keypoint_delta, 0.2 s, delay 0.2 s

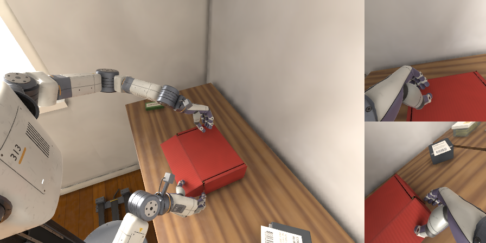R 1 671 332, 23 57 78, 82 32 -48, 71, tips 15 4 124, 21 90 126, 4 90 125, -12 90 122, -27 91 108. L 71 593 572, 29 90 -32, -81 5 -59, 18, tips 16 -30 124, 21 -63 125, 4 -63 125, -12 -65 122, -28 -67 109. Camera 735, -4 69 72, 100 6 0

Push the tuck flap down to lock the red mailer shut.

R498501505523517485501494496t498507500i500500500m500500500r500501500l500500500 L587503447482518540498508528t500502500i500498500m500498500r500500500l500500500
